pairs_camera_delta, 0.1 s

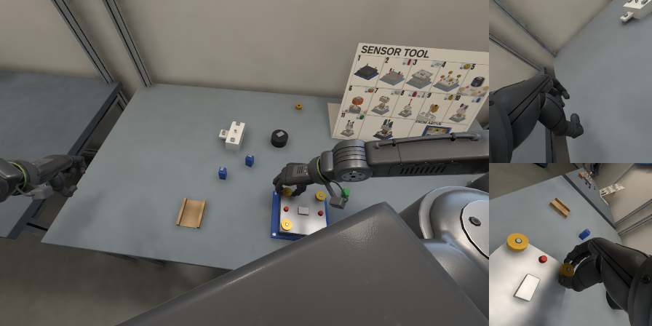R 120 79 570, 0 54 84, -96 -23 15, 22, tips 14 22 104, 21 57 105, 5 57 105, -9 36 47, -18 35 43. L -407 45 506, 0 54 84, -1 84 -54, 20, tips 14 -17 90, 14 -62 92, 5 -36 62, -8 -34 55, -18 -32 50. Base. Head -23 57. Camera 582, 0 -54 -84

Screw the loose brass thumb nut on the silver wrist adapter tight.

R: position x=+1 y=+1 z=+0 rotation rx=+0.0 ry=-6.9 rz=-11.6 grip=+3 thumb thumb_x=+0 thumb_y=-1 thumb_z=+0 index index_x=+0 index_y=+1 index_z=+0 middle middle_x=+0 middle_y=+1 middle_z=+0 ring ring_x=+0 ring_y=+0 ring_z=+0 little little_x=+1 little_y=-1 little_z=+0 | L: position x=+0 y=+0 z=+0 rotation rx=+0.0 ry=+0.0 rz=+0.0 grip=+1 thumb thumb_x=+0 thumb_y=+1 thumb_z=+1 index index_x=+1 index_y=+0 index_z=+0 middle middle_x=+0 middle_y=+0 middle_z=+0 ring ring_x=+0 ring_y=+0 ring_z=+0 little little_x=+1 little_y=+0 little_z=-1 | base forward=+0 left=+0 turn_left=+0.0
